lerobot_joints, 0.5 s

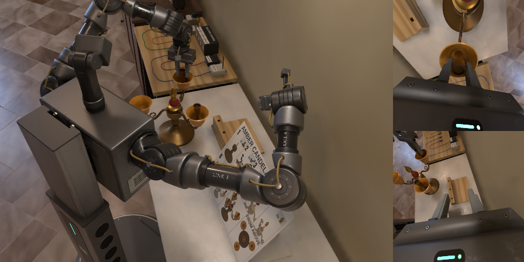R joints 148 76 -113 113 -63 33 -87, 479 -376 375, 46 59 -67, 79 -62 0, 44. L joints 133 2 -133 90 -47 43 -163, 548 80 237, 0 -1 -100, -32 95 -1, 31. Torso joints 647. Base. Camera -403 -797 1215, 53 45 -72, 64 -77 -1
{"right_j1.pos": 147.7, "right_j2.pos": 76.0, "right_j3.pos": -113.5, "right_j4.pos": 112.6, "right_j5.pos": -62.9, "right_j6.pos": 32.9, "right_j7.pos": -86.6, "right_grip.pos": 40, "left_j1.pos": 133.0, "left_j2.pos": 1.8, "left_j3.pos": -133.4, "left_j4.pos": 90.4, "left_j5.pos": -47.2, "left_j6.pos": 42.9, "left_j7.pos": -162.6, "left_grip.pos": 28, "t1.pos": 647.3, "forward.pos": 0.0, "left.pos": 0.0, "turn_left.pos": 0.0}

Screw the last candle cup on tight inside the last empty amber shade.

{"right_j1.pos": 147.6, "right_j2.pos": 76.0, "right_j3.pos": -113.5, "right_j4.pos": 112.6, "right_j5.pos": -62.9, "right_j6.pos": 32.9, "right_j7.pos": -86.6, "right_grip.pos": 40, "left_j1.pos": 132.9, "left_j2.pos": 1.8, "left_j3.pos": -133.5, "left_j4.pos": 90.6, "left_j5.pos": -47.1, "left_j6.pos": 42.7, "left_j7.pos": -162.9, "left_grip.pos": 40, "t1.pos": 647.3, "forward.pos": -0.1, "left.pos": 0.0, "turn_left.pos": 0.0}
